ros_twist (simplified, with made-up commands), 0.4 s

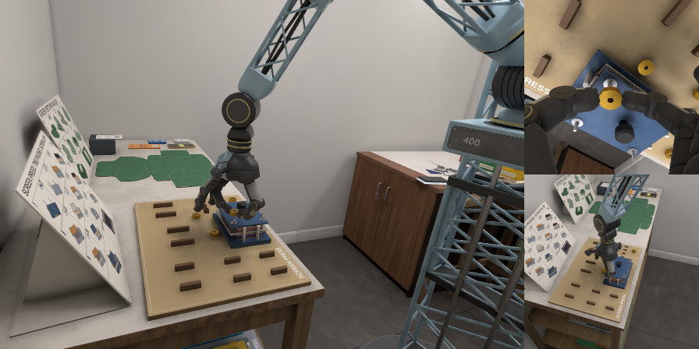R 607 -401 94, 0 0 -100, 38 -93 0, 22, tips 0 -25 158, 30 100 173, 0 20 159, -30 100 173. Camera 1022 241 472, -58 -75 -32, -81 58 9

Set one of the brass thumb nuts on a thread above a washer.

twist: {linear: {x: 0.001, y: 0.001, z: -0.019}, angular: {x: 0.00, y: 0.00, z: 0.00}}
gripper: {position: 0.007}
thumb: {thumb_x: 0.000, thumb_y: 0.000, thumb_z: 0.000}
index: {index_x: 0.000, index_y: 0.000, index_z: 0.000}
middle: {middle_x: 0.000, middle_y: 0.000, middle_z: 0.000}
ring: {ring_x: 0.000, ring_y: 0.000, ring_z: 0.000}
